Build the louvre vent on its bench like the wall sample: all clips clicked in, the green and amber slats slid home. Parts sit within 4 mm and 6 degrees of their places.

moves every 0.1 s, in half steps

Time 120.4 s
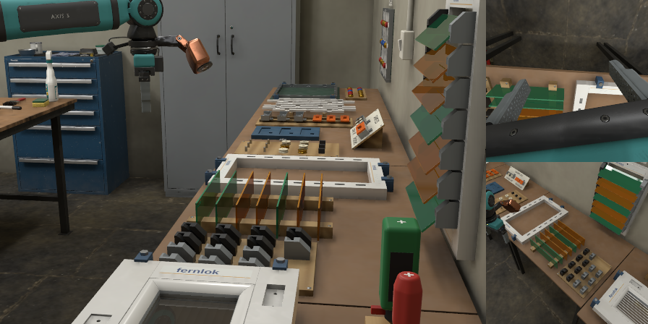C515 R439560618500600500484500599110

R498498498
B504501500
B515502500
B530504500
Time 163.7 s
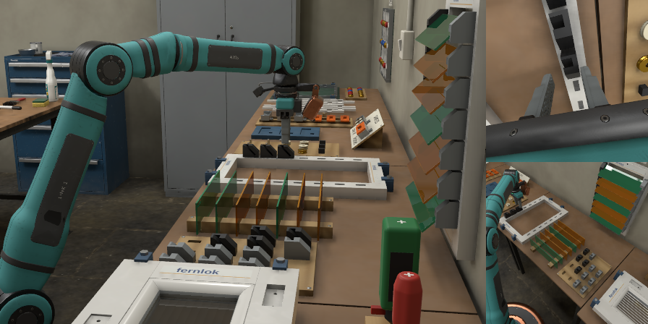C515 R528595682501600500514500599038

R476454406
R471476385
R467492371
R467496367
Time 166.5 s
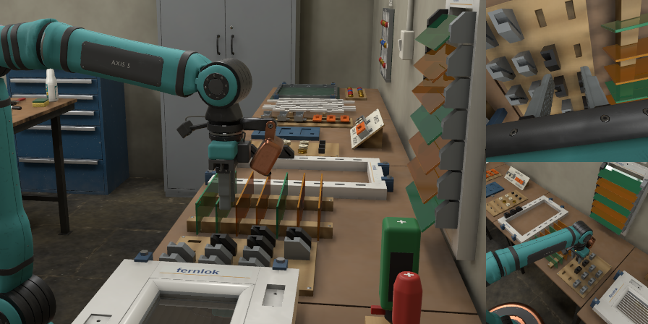C515 R490592526501600501514499599038

R486536445
R492536473
R497524492
hold
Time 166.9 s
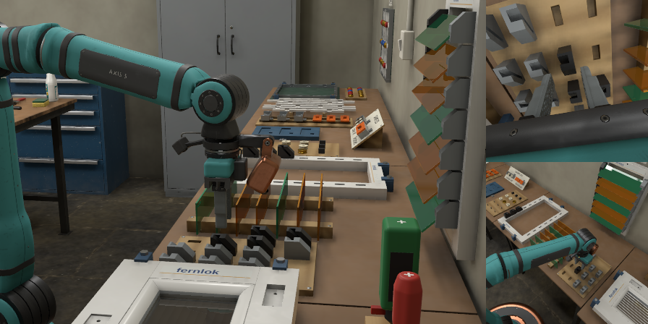C515 R489598520500600500514500599038

hold
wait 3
R498498502
R499498504
hold
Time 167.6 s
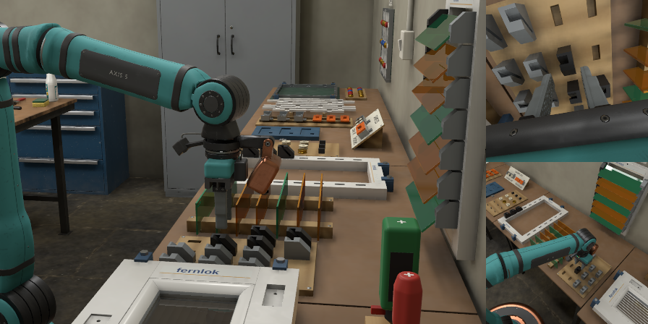C515 R489598521500600500514500599038

hold
hold
R496512501
R496526501
R496544503
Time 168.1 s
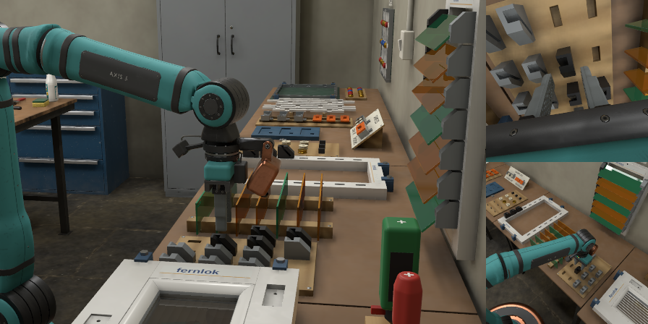C515 R488600521500600500514500599038

R498552502
R498550502
R500540500500500500500
R498524502
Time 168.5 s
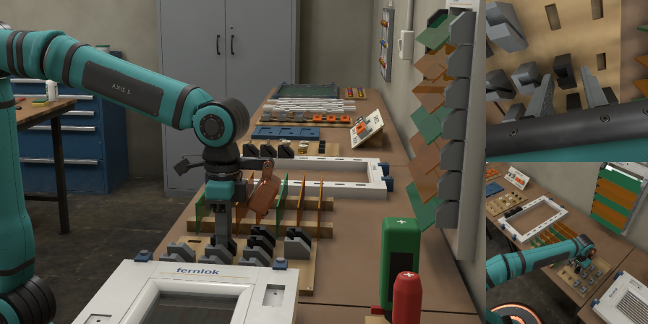C515 R489608521500600500514500599038

hold
hold
R498496500500500500462
hold
